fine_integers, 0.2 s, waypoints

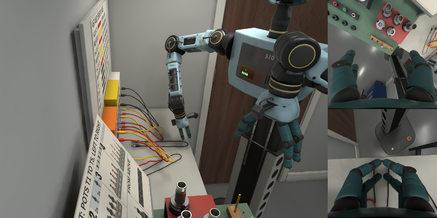R 168 -296 860, -26 16 -95, 52 85 0, 3, tips 19 -10 131, 19 9 131, -19 10 131, -19 -9 131. L 472 270 1305, 0 0 -100, 0 -100 0, 112, tips 19 66 131, 19 -66 131, -19 -66 131, -19 66 131. Base. Camera 952 484 1646, -54 -68 -49, -80 60 5
16752,-29585,85951,-7716,-27315,-1242,264,1873,-962,13103,1857,922,13087,-1857,960,13110,-1857,-935,13141,47168,27025,130462,31411,5,-34,11170,1856,6611,13104,1857,-6614,13101,-1857,-6613,13101,-1857,6614,13101,0,0,0

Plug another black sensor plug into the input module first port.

16604,-29715,82271,-7718,-27322,-1232,306,1872,-1053,13074,1857,914,13139,-1857,985,13144,-1857,-924,13145,47145,26983,130484,31409,4,-16,11170,1856,6612,13103,1857,-6614,13101,-1857,-6613,13101,-1857,6616,13100,4,-3,1
